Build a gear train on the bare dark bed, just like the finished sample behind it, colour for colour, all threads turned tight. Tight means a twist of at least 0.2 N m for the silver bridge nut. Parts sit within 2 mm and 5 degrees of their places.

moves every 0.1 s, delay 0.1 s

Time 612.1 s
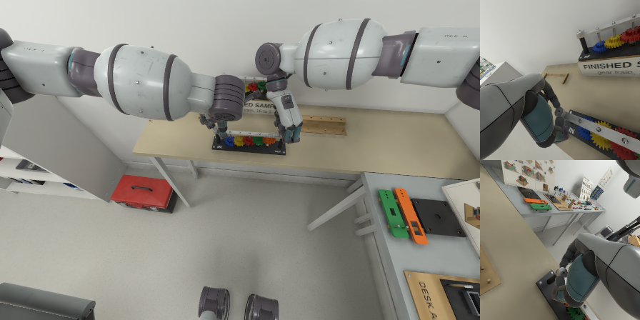C557 R540623354500600500531500405009t524537633i527577635m509554591e607536312 L479624359500600500562500422009t524464632i526423635m509446591e385543327

R499500502500546500500t501511496i502488494m500500496 L500500501500546500500t501491497i502509496m500500496
R499500503500555500500t501512496i502486494m500500496e530508481 L500499501500555500500m500500496e451484466
R499500503500556500500m500500496 L500500501500555499500t502490497i502510496m500500496e451486462
R500499504501553501500m500500496 L500500501500553499500t502490497i502512495m500500496
R500500504501550501500m500500496e538502471 L501500501500550499500t502489496i502513494m500500496e467488470
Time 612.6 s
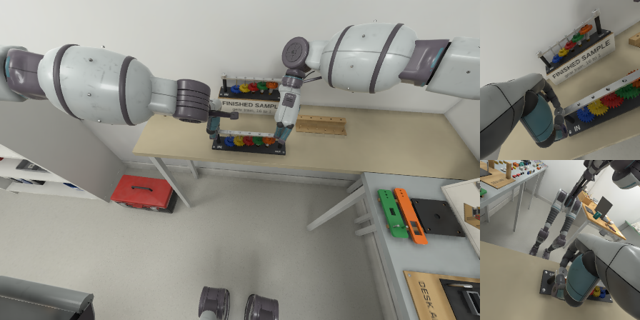C557 R539623354502600500446501416007t526538633i526578635m509554585e622540303 L479625361498600499478499402007t524462632i527423635m509446585e365536313

R501500504501544501500e534498472 L501501500500544498500m500500496
R501499504500538501500t499511495m500500496e529496475 L501501500500538498500m500500496
R501499504500535501500e526496476 L501501500499534498500m500499497
R501499504501532501500e523495478 L501501500499531499500
R501499504501528501500m500502499e519493481 L501501500499527499500e506475504
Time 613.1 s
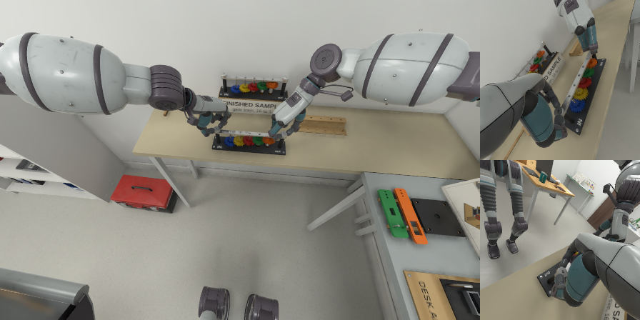C557 R539623355501600499404501473007t527538633i526577635m509554579e636538290 L479625361499600500419499442007t524462632i526423635m509445579e359527307

R501499503501524501500e516493483 L501501500499524499500
R501499503501523501500 L501501500500523500500
R502499503501524500500 L500501500500523500500e502506503
R502499503500525500500e511485487 L500501500499524500500e497527501
R502499504500527500500 L500501501499526500500e499537502
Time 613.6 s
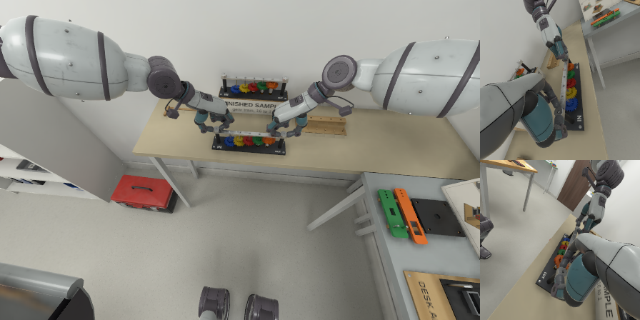C557 R539623355501600499401501511008t526538633i526577636m509556579e642532283 L480624361499600500403500476007t524462632i526423635m509445579e361525310

R502499504501529500500 L500501501500528500500
R503499503501529500500 L500501500500529500500
R503499503500526501500 L501501500500527500500
R502499503500523500500 L500501500499524500500
R502499502500522500500t498511495i503486493 L500501500499522500500
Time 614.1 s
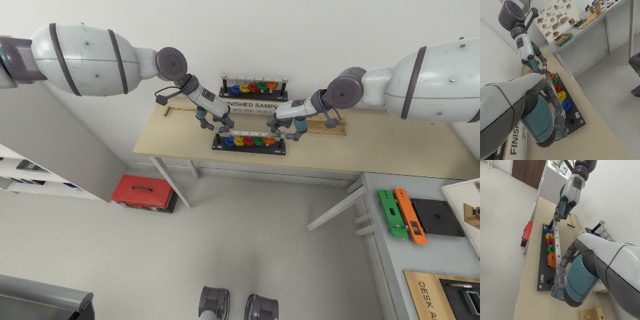C557 R540624355500600499417501555008t527538633i526577635m509556579e643520280 L481625361500600500403500524007t524462632i526423635m509445579e365537314

R502499502500522500500 L500501500500522501500e515505513
R503499501500523500500 L500502500500523501500
R503499501500526500500 L500502500500526501500
R503500501500530499500 L500502500500529501500e525503519
R503500501500533499500 L500502500500532501500
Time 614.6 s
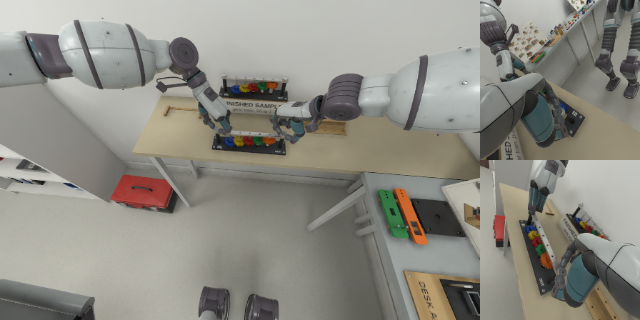C557 R540623355500600499449501586009t525537633i527576636m509556579e646525278 L481624361501600500423500564007t524462632i526423635m509445579e374539321

R503500501500537499500e497521506 L500502499500536501500e530501521
R503500500500543499500 L500502499500542501500
R503500500500548499500e480515525 L500502499500547502500e540498524
R502500500500552499500 L500502498500552502500e544493524
R502499499500554499500 L499502498500554502500e544486522
